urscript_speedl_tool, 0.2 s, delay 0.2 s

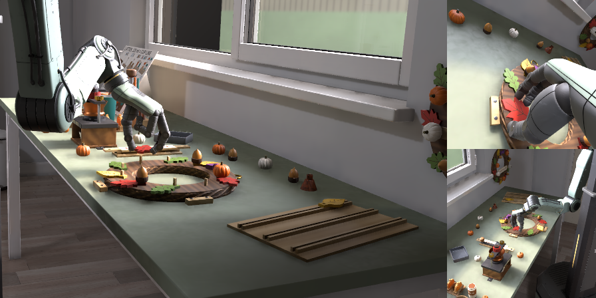R -189 315 1521, 0 100 0, 100 0 -9, 41, tips 20 25 148, 31 86 150, 8 85 150, -13 51 68. Base. Camera 380, 1 20 98, 100 -5 0

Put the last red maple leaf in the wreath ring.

speedl(in_tool([0.000, 0.000, 0.023, 0.00, 0.00, 0.00]), a=5)
rq_move(197)
set_thumb([0.000, 0.000, 0.000])
set_index([0.000, 0.000, 0.000])
set_middle([0.000, 0.000, 0.000])
set_ring([0.000, 0.000, 0.000])
set_base([0.000, 0.000, 0.00])
